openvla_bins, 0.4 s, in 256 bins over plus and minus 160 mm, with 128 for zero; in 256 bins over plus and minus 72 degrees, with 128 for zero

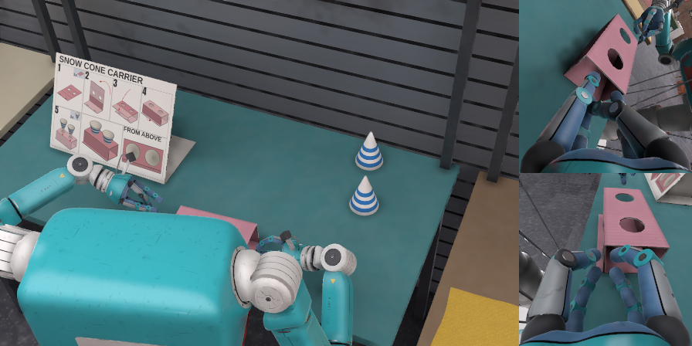R 3 205 1796, -86 -1 52, 52 -5 86, 19, tips 0 -16 123, 16 0 123, 0 17 123, -16 0 124. L -283 81 1916, 90 43 3, 30 -59 -75, 0, tips 0 -21 110, 18 0 131, 0 -29 132, -18 0 131. Base. Camera 1536, -7 -69 -72

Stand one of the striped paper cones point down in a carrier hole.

126 86 81 128 128 128 39 128 128 128 128 128 128 128 128 128 128 128 128 135 93 85 110 134 107 0 128 128 128 128 128 128 128 128 128 128 128 128 128 128 128
